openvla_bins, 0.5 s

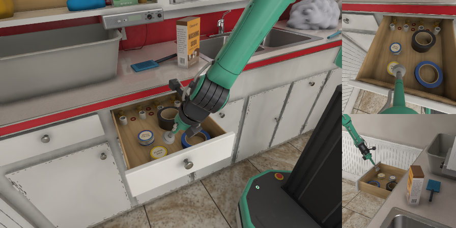R -9 79 614, -32 44 84, 78 -38 50, 40. Camera 529, -6 -80 -60

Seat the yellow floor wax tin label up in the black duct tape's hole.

115 145 139 106 142 112 255
